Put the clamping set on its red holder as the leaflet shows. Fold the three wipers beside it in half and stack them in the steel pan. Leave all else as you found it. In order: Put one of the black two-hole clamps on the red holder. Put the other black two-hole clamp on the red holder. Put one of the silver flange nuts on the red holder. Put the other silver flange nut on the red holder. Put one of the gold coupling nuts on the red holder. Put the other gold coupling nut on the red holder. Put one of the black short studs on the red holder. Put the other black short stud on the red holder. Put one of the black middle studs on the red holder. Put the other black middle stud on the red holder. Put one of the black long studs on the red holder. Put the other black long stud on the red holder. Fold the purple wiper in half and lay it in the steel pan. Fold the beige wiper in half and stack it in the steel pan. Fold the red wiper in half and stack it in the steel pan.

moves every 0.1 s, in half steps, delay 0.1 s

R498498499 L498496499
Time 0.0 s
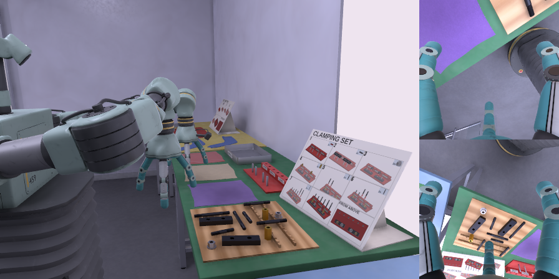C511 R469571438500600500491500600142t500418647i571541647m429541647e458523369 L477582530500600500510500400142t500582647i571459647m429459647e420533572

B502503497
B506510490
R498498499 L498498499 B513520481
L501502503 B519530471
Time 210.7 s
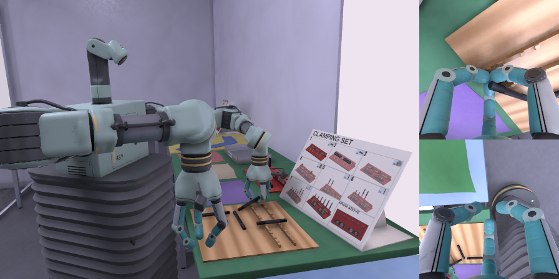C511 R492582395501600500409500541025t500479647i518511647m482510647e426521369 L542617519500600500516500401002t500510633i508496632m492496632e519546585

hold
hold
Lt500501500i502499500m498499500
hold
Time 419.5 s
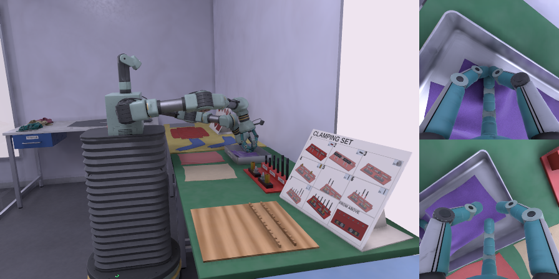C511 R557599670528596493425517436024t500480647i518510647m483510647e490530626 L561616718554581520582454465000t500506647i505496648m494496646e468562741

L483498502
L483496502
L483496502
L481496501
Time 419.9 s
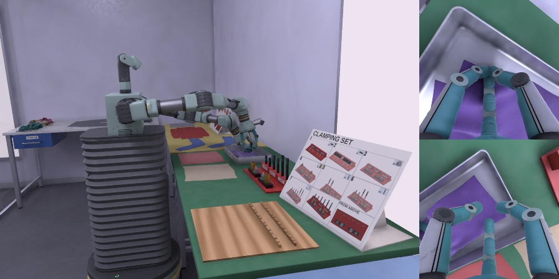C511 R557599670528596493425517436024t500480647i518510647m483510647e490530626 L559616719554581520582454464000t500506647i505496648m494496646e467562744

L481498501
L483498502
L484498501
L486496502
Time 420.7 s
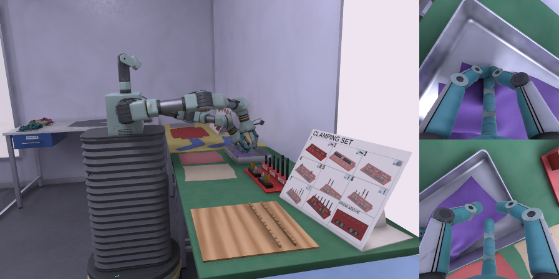C511 R557599670528596493425517436024t500480647i518510647m483510647e490530626 L554616719554581520582454465000t500506647i505496648m494496646e465563749

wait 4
L498498499
hold
hold
hold
L496498500
L493498501
L490498502
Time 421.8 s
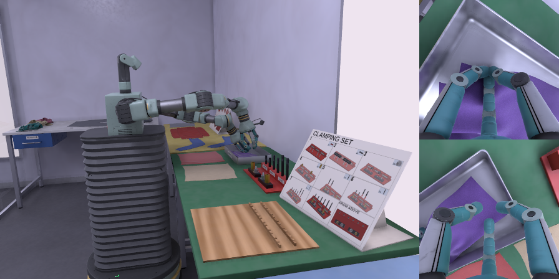C511 R557599670528596493425517436024t500480647i518510647m483510647e490530626 L554616719554582520582455465000t500506647i506496648m494496646e465563749

L488498501
L487498500
L487498500
L486498502
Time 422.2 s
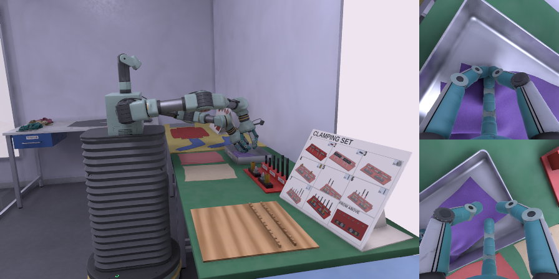C511 R557599670528596493425517436024t500480647i518510647m483510647e490530626 L553616719554581520582454465000t500506647i505496648m494496646e465563751

L486498502
L485498503
L486498502
L486498502
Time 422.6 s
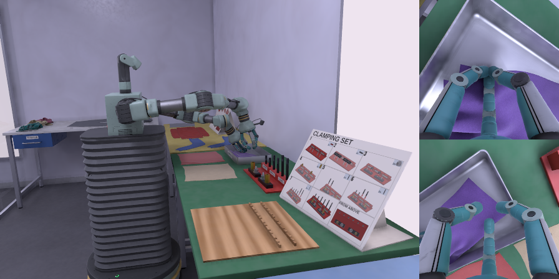C511 R557599670528596493425517436024t500480647i518510647m483510647e490530626 L551616719554581520582454465000t500506647i505496648m494496646e464564752

L487498500
L486498502
L486498502
L486498502
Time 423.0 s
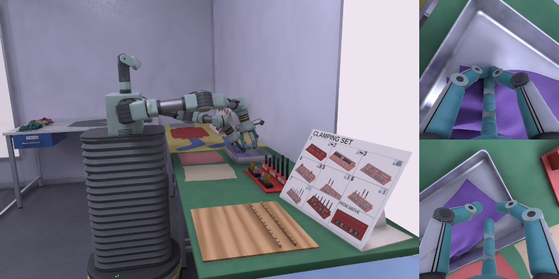C511 R557599670528596493425517436024t500480647i518510647m483510647e490530626 L549616720554581520582454465000t500506647i505496648m494496646e463564754

L488498501
L491498500
L493498501
hold
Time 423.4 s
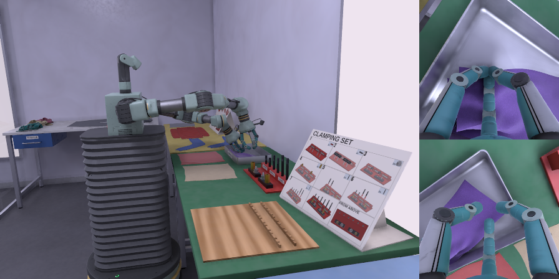C511 R557599670528596493425517436024t500480647i518510647m483510647e490530626 L547616720554581520582454465000t500506647i505496648m494496646e463564755

hold
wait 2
L498494499501500503500
L498490499500500504500
L497484501500500509500
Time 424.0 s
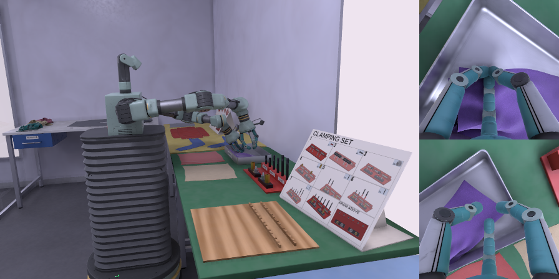C511 R557599670528596493425517436024t500480647i518510647m483510647e490530626 L547616720554582520582455465000t500506647i505496648m494496646e463564756

L496480500498500512500
L494480499499500515500
L491482500498500517500
L488488501497500519500
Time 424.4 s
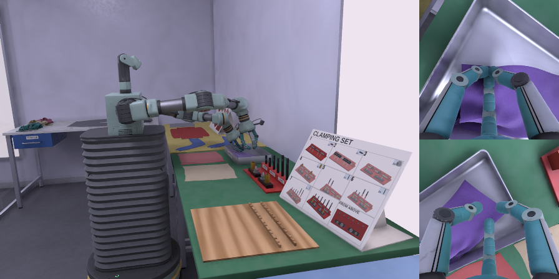C511 R557599670528596493425517436024t500480647i518510647m483510647e490530626 L546614720548585520585460465000t500506647i505496648m494496646e464562754

L487492502499500520500t500495497i494504496m504502498
L487494500499500520500
L487494500500498518500t500496497
L487494500499498520500i494504496
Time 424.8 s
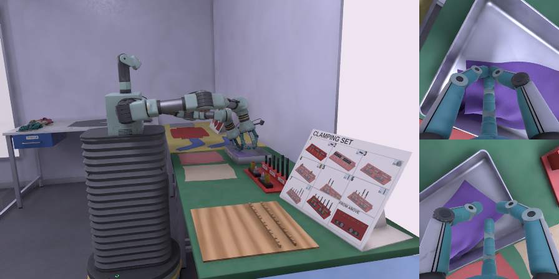C511 R557599670528596493425517436024t500480647i518510647m483510647e490530626 L544613720538590519589470465000t500506647i506496648m493496647e465559752

L487496500499498520500
L487496500499500520500
L487496500497500519500
L487494502500500518500
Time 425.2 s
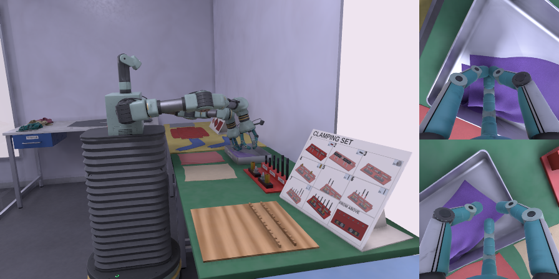C511 R557599670528596493425517436024t500480647i518510647m483510647e490530626 L542613720528594518592480466000t500507647i506496648m493496647e467557748

L486496502500500518500
L488500501499500515500
L491506500498500512500i494503497
L494508499497500510500
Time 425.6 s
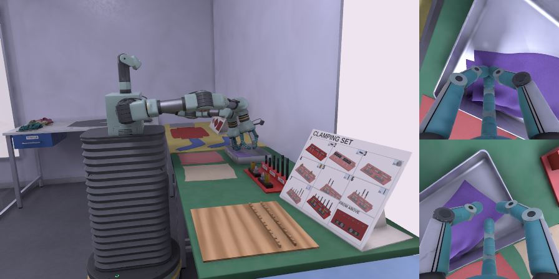C511 R557599670528596493425517436024t500480647i518510647m483510647e490530626 L540613720517597518594489466000t500507647i506496648m493496647e468556745

L494508499499500506500
hold
hold
hold
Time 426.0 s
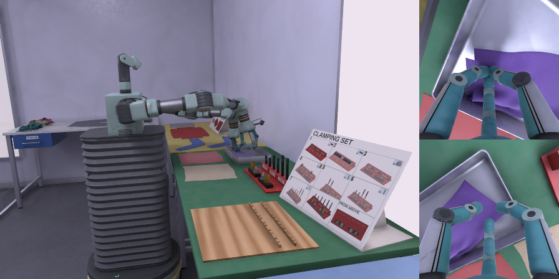C511 R557599670528596493425517436024t500480647i518510647m483510647e490530626 L540615720513598517594493466000t500507647i506495648m493496647e469556742

Lt500496498
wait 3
L497498501
hold
L496500500
L496500500
L496500500
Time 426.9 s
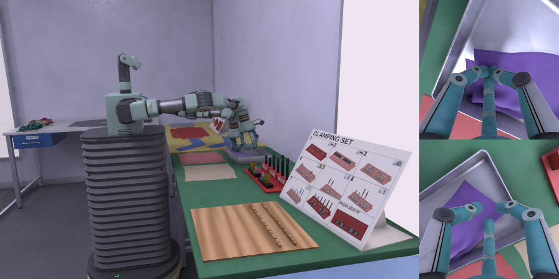C511 R557599670528596493425517436024t500480647i518510647m483510647e490530626 L540615720513598517594493466000t500507647i506495648m493496647e469556742

L496500500
L496500500
L496500500
L496500500t500495498
